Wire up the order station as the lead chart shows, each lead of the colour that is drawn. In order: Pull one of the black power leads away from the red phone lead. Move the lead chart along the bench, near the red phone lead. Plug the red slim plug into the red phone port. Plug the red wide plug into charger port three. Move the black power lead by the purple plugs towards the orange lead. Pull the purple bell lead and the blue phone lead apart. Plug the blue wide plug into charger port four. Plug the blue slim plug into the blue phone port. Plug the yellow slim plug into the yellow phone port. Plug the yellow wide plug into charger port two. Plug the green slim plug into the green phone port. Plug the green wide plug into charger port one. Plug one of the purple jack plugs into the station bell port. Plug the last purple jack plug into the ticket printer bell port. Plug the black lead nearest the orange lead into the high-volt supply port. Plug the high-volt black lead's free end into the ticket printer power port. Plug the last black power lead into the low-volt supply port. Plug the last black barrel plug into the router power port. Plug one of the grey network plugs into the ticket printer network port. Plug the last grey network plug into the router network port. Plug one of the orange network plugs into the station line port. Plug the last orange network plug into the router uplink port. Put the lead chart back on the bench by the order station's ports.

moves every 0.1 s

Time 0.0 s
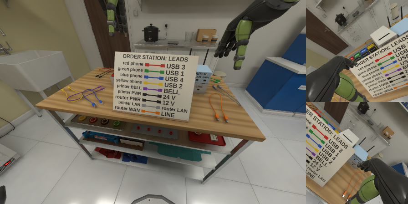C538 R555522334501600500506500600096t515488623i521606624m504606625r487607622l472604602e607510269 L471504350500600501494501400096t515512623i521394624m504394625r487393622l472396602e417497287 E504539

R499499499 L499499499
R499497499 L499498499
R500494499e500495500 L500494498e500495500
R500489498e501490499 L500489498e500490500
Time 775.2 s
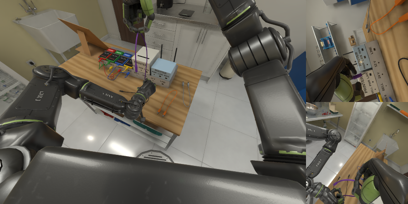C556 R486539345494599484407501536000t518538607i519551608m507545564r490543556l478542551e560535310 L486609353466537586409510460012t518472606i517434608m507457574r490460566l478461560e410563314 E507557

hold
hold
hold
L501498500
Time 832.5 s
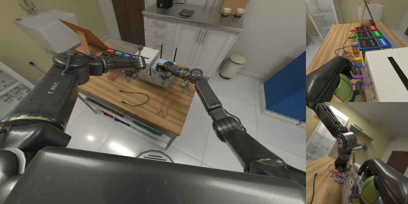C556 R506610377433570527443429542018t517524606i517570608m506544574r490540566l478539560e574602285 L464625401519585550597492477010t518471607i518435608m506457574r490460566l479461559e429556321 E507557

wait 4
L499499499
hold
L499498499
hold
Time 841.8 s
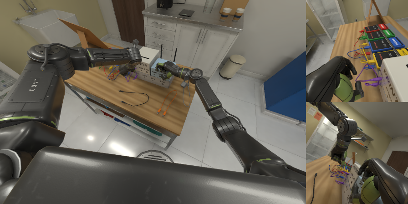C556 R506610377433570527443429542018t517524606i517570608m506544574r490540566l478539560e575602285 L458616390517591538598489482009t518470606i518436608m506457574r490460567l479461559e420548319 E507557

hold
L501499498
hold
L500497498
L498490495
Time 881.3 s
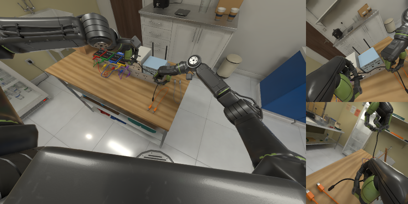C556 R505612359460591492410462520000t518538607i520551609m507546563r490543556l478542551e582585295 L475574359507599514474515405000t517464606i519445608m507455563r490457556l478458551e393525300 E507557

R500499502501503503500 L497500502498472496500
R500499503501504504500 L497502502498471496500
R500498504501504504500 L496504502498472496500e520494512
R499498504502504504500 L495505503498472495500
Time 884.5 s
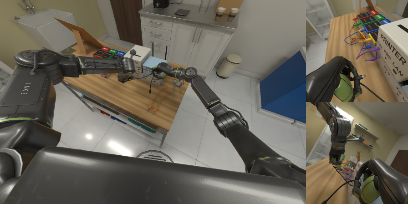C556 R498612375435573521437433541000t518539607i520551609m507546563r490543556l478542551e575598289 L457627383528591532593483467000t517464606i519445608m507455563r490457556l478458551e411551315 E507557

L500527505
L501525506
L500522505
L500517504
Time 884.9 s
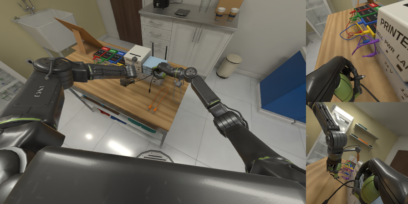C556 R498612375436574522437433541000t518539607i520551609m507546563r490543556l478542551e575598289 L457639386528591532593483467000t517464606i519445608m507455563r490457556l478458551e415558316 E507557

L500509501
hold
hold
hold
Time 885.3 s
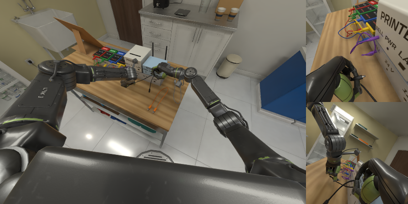C556 R498612375436574522437433541000t518539607i520551609m507546563r490543556l478542551e575598289 L457641386528591532593483467000t517464606i519445608m507455563r490457556l478458551e416560316 E507557

hold
L501499499500500499500
hold
hold
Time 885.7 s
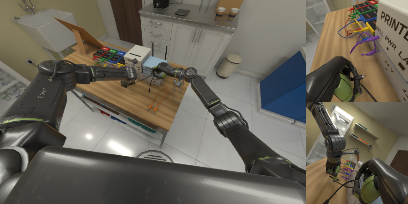C556 R499612375436574522437433541000t518539607i520551609m507546563r490543556l478542551e575598289 L457641386529590532593482467000t517464606i519445608m507455563r490457556l478458551e416560316 E507557

hold
hold
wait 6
L504499508500499500500
L508500517499498501500
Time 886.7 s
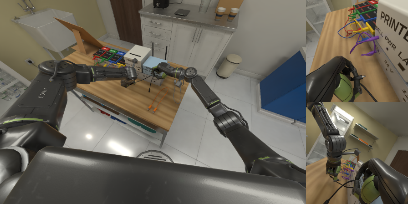C556 R499612375436574522437433541000t518539607i520551609m507546563r490543556l478542551e575598289 L458641388529590532593482467000t517464606i519445608m507455563r490457556l478458551e417560317 E507557

L510500519
L510499518499499500500
L508499515500499500500
L506499512e521503505
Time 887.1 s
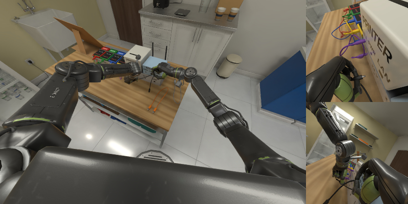C556 R498612375436573522437433541000t518539607i520551609m507546563r490543556l478542551e575598289 L462642396528591531593482469000t517464606i519445608m507455563r490457556l478458551e426563319 E507557

L505498510
R500499498 L505497508
L503499503
L501499500
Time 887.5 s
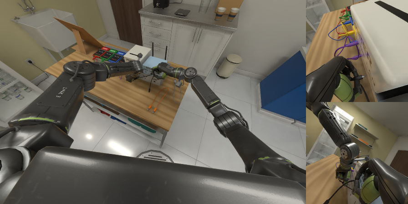C556 R498612375436573522437433541000t518539607i520551609m507546563r490543556l478542551e575598289 L464642400527591531593482469000t517464606i519445608m507455563r490457556l478458551e431563320 E507557

hold
hold
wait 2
L500500500
L500501501
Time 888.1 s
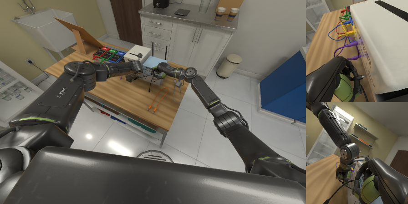C556 R498612375436573522437433541000t518539607i520551609m507546563r490543556l478542551e575598289 L463642400527591531594483469000t517464606i519445608m507455563r490457556l478458551e432564320 E507557

L501500501
hold
L501498500
L501499501
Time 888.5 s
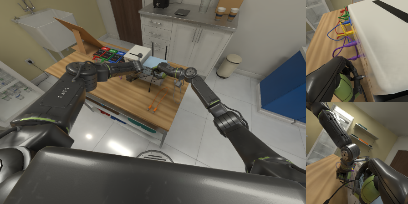C556 R498612375436573522437433541000t518539607i520551609m507546563r490543556l478542551e575598289 L464642401527591532594482469000t517464606i519445608m507455563r490457556l478458551e433564320 E507557

hold
L501498500
L500498500
hold
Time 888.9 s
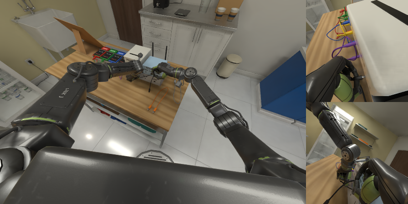C556 R498612375436573522437433541000t518539607i520551609m507546563r490543556l478542551e575598289 L464643402527591531594482469000t516464606i519445607m507455563r490457556l478458551e434565320 E507557

L501499500
L502499499
L502498499
L502496499
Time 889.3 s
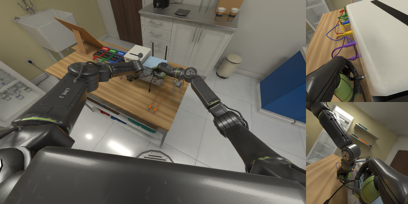C556 R498612375436574522437433541000t518539607i520551609m507546563r490543556l478542551e575598289 L464643402527591532594483469000t516464606i519445607m507455563r490457556l478458551e434565320 E507557

L502496500
L501497501
hold
L503498500
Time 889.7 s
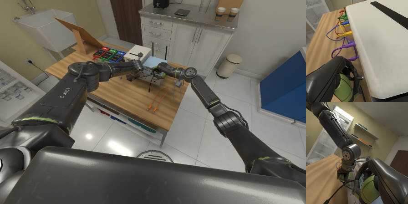C556 R498612375436574522437433541000t518539607i520551609m507546563r490543556l478542551e575598289 L464642402527591531594483469000t515464606i519445607m507455563r490457556l478458551e434565320 E507557

hold
hold
L503497501500497500500
L504497501501493499500
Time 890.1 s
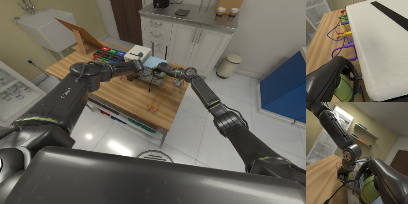C556 R498612375436574522437433541000t518539607i520551609m507546563r490543556l478542551e575598289 L464642402526591532595482473000t515464606i519445607m507455563r490457556l478458551e436565321 E507557

L506497501501492499500
L507497501501492499500
L507497501
L506497502500498500500
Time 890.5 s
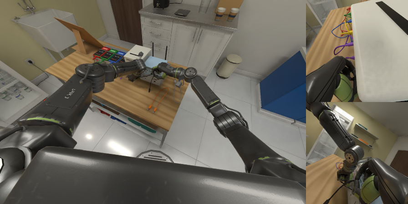C556 R499612376436574522437433541000t518539607i520551609m507546563r490543556l478542551e575598289 L465642403524590535597482482000t514463606i519445607m507455563r490457556l478458551e440566321 E507557

L506497504500499500500
L505497504500499499500
L505496505
L506495505
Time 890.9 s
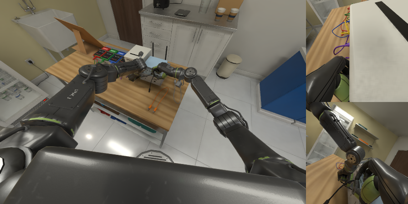C556 R499612376436574522437433541000t518539607i520551609m507546563r490543556l478542551e575598290 L466642404524591535597481484000t513463605i519445607m507455563r490457556l478458551e442567321 E507557

L507495505501500500500
L507496503500499500500
L507496502
hold
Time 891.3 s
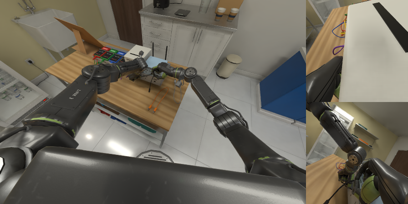C556 R499612376436574522437433541000t518539607i520551609m507546563r490543556l478542551e576598290 L466642404523591535597481485000t513463605i519445607m507455563r490457556l478458551e445567321 E507557

L506497502
hold
L506496502
hold
hold
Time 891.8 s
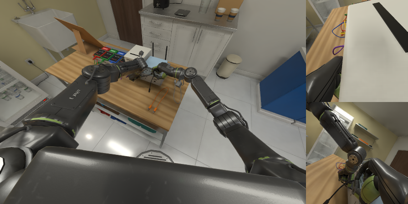C556 R499612376436574522437433541000t518539607i520551609m507546563r490543556l478542551e575598290 L466642405523591535597481485000t513463605i519445607m507455563r490457556l478458551e445568321 E507557

L507496503
hold
L507495503
hold
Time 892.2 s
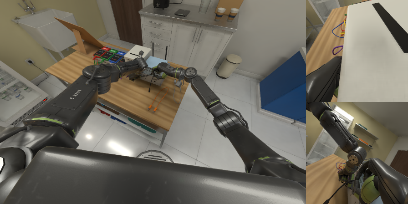C556 R499612376436574522437433541000t518539607i520551609m507546563r490543556l478542551e575598290 L466642405523591535597481485000t512463605i519445607m507455563r490457556l478458551e445568321 E507557

L505496501
L503497499
L501498498
L500498497
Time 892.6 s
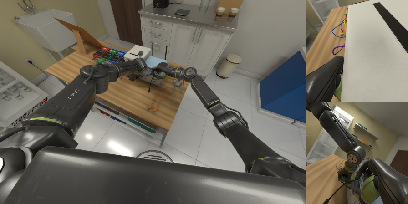C556 R498612376436574522437433541000t518539607i520551609m507546563r490543556l478542551e575598289 L465642404524591535597481485000t513463605i519445607m507455563r490457556l478458551e443567320 E507557

L500498497
L500499497
L500499498
L501498499i504520487
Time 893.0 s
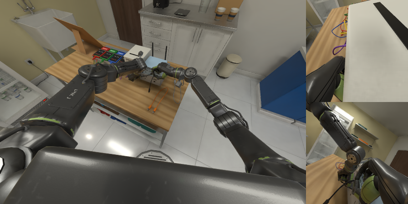C556 R498612375436573522437433541000t518539607i520551609m507546563r490543556l478542551e575598289 L465642404524591535597481484000t514463605i519445607m507455563r490457556l478458551e442567320 E507557

Lt506486492i503513491m500501502r500501502l500501501
Lt505497499i500501498m500501506r500501504l501502505
Lt504506501i499491500m500501510r500502508l501502507
Lt504508502i499490501r500501505l501502506
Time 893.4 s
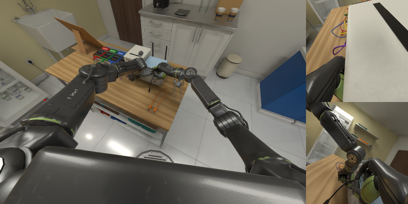C556 R498612375436573522437433541000t518539607i520551609m507546563r490543556l478542551e575598289 L465642404524591535597481484003t516466606i518440607m507457571r490459562l479460556e442567320 E507557

Lt503508502i499490501l500501504
Lt502506500i499496500m500500502r500500502
Lt502504500i499500500
L500498498t502503500i500502500r500500502
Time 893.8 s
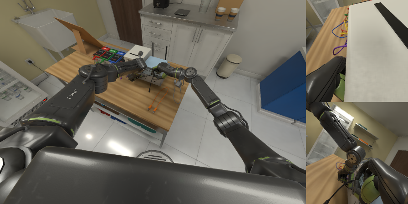C556 R498612375436574522437433541000t518539607i520551609m507546563r490543556l478542551e575598289 L465642404524591535597481484011t517472606i517434608m507457574r490459565l478461559e442567320 E507557

L499492495
L496485491r500501501
L492483485t501500501e477483502
L489486480t499498500e473485500
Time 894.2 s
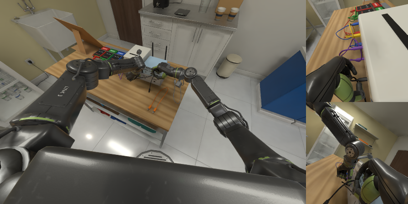C556 R498612375436573522438433541000t518539607i520551609m507546563r490543556l478542551e575598289 L463637399524590536597481484012t519473607i518436608m507457574r490460566l478461559e434562321 E507557

L489488478t499497500e474487498
L490489478e475491496
L492491482e481493496
L494493486
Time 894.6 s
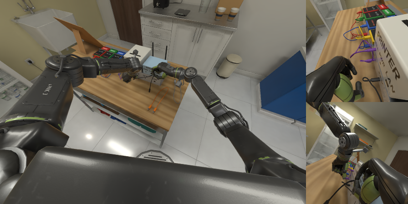C556 R498612375436574522437433541000t518539607i520551609m507546563r490543556l478542551e575598289 L459633391524590536597481484009t518471607i518436608m507457574r490460566l478461559e423557319 E507557

L497495492
hold
hold
L497489494
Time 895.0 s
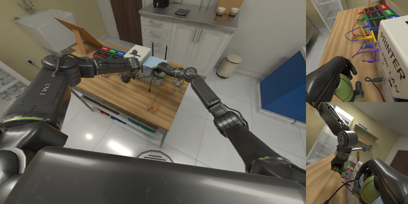C556 R498612375436573522437433541000t518539607i520551609m507546563r490543556l478542551e575598289 L458632390524591535597481484009t518471607i518436608m507457574r490460566l478461559e421556319 E507557

L493479488
L489472484500501500500
L489470481500503500500t500502500i500498500
L491471476499508503500e477480491
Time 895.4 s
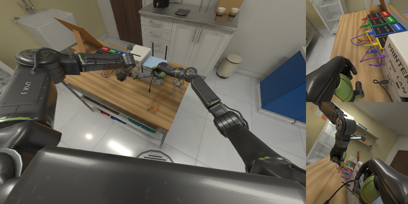C556 R498612375436574522437433541000t518539607i520551609m507546563r490543556l478542551e575598289 L454620383524591535596481481011t518471607i518435608m507457574r490460566l478461559e412550316 E507557

R500498499 L495473472497513506500e480479490
R496495498 L499477469495519508500e482481490
R492492498500499501500 L502481467495523509500
R489488498 L503482468495525510500
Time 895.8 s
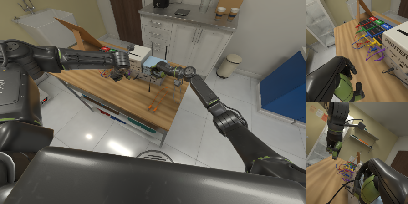C556 R496610375435573521438433540000t518539607i520551609m507546563r490543556l478542551e575597290 L453611369521595522588491454012t518472607i518434608m507457574r490460566l478461559e403542311 E507557

R487489497500499500500 L503486470495525511500
R485488497500498500500 L504488474496524511500
R485487498500498500500 L503489477496524511500e492489493
R485489498500498500500 L503491482496525511500e495487494
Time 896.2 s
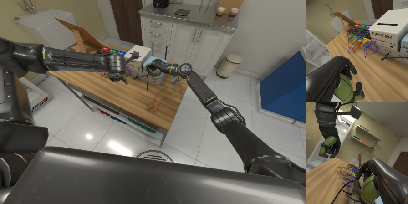C556 R489606375435573519436433539000t518539607i520551609m507546563r490543556l478542551e572595292 L454607358510599510566501425012t518472607i518434608m507457574r490460566l478461559e398537307 E507557

R484489498 L503493485497525511500
R485491498500499500500 L503495487497524512500
R486492499500499500500e492492508 L504496488498524512500
R485493499500498500500 L506496490498524512500
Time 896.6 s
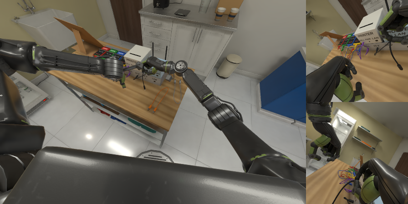C556 R482602375434573518436433538000t518539607i520551609m507546563r490543556l478542551e569593295 L455605353495600505533507406012t518472607i518434608m507457574r490460566l478461559e396533305 E507557

R485494499 L506497491499524512500
R485495499500499500500 L507499491500524512500
R486494500500499500500 L506500492500524513500e503493500
R487495500501499500500 L507500492500524513500e505492501
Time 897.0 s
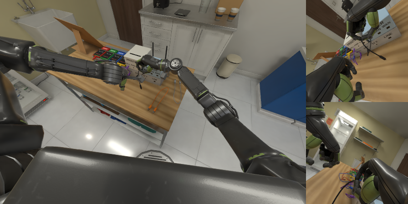C556 R476600375434573516435433536000t518539607i520551609m507546563r490543556l478542551e564591297 L457605350478597509496509400012t518472607i518434608m507457574r490460566l478461559e396530304 E507557

R488496499 L508500493501524513500e502500501
R491496499500499500500 L508502493502523513500e501507502
R493496499 L508503493503523514500e502507503
R496497499 L509504494504523514500e501509503
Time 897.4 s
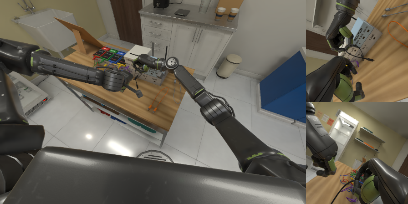C556 R471600375434573516434433535000t518539607i520551609m507546563r490543556l478542551e561589299 L459606348464590523459507409012t518472607i518434608m507457574r490460566l478461559e397532305 E507557

L509505494504523514500e502510503
L509508494505522514500e502509504
L509511494505522514500e502515504
L509516494506522515500e500524504
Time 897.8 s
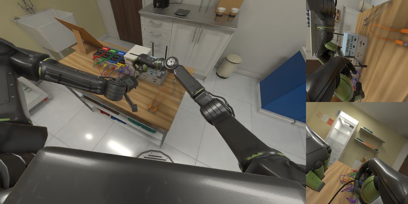C556 R471599375434573516434433535000t518539607i520551609m507546563r490543556l478542551e560589299 L463610347456579543431500428012t518472607i518434608m507457574r490460566l478461559e398536307 E507557

L508519494507522515500e499526503
L507523495508522514500e501527502
Re498499500 L506525496508521514500e499530500
L503524502508518513500e496530496
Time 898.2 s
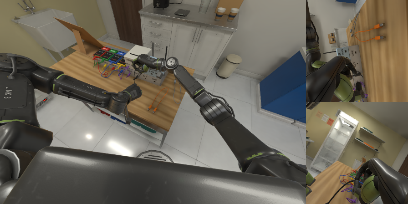C556 R471600375434573516434433535000t518539607i520551609m507546563r490543556l478542551e560589299 L466621346457563565412490453012t518473607i518434608m507457574r490460566l478461559e398549308 E507557

L500521507507515511500e493526493
L498511513504509507500e493513494
L497503515e495501497
L498499510e499496500
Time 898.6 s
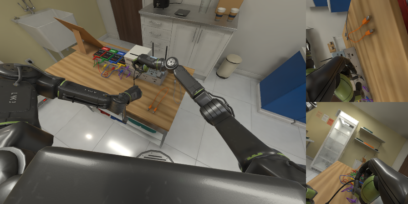C556 R471600375434573516434433535000t518539607i520551609m507546563r490543556l478542551e560589299 L465625352460556573409484462012t518473607i518434608m507457574r490460566l478461559e396555305 E507557

hold
hold
hold
hold
